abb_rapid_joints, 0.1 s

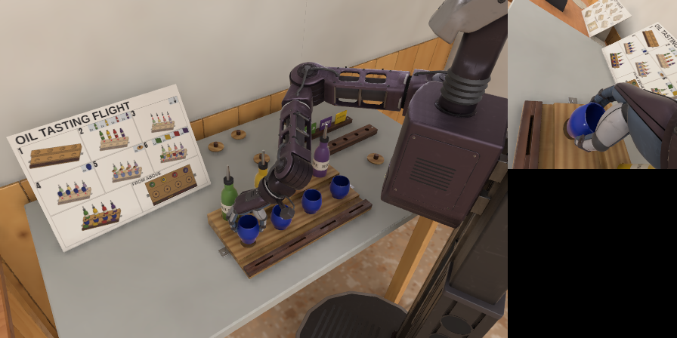R joints 87 -5 -106 109 44 -80 98, 373 186 72, 0 -1 -100, 90 43 0, 45, tips 13 10 104, 20 67 105, 6 67 105, -8 36 47, -18 35 43. Torso joints 670. Base. Camera 62 672 766, 39 -64 -66, -86 -52 0
MoveAbsJ [86.6,-5.2,-105.8,109.0,44.0,-79.6,98.2], vmax, fine, tool0;
g_MoveTo 44.5;
Set_thumb [12.9,9.7,104.2];
Set_index [20.3,66.8,104.8];
Set_middle [5.7,66.9,105.4];
Set_ring [-8.3,36.3,46.7];
Set_little [-18.3,35.2,42.9];
Set_torso [670.4];
Set_base [0.0,0.0,0.0];

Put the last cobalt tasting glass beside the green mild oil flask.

MoveAbsJ [83.4,-4.6,-105.2,108.4,41.3,-80.2,96.0], vmax, fine, tool0;
g_MoveTo 29.1;
Set_thumb [13.6,20.5,103.2];
Set_index [19.9,62.7,104.4];
Set_middle [5.5,61.6,104.4];
Set_ring [-8.4,36.5,46.4];
Set_little [-17.9,34.8,43.2];
Set_torso [671.5];
